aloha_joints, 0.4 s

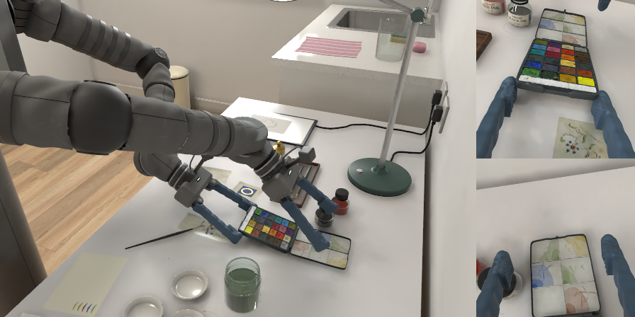R joints 82 -5 -121 52 -151 69 83, 763 -7 68, 70 -20 -68, -28 -96 0, 109. L joints 55 32 -100 104 7 -70 -66, 585 47 20, 83 -24 -50, -28 -96 0, 92. Camera 618 -645 622, -5 85 -53, 100 7 1
[0.966, 0.561, -1.749, 1.822, 0.118, -1.224, -1.155, 0.75, 1.432, -0.082, -2.105, 0.915, -2.636, 1.200, 1.440, 0.88]

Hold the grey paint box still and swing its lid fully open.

[0.966, 0.561, -1.748, 1.821, 0.117, -1.222, -1.155, 0.66, 1.540, -0.012, -2.067, 1.230, -2.470, 1.355, 1.415, 0.88]
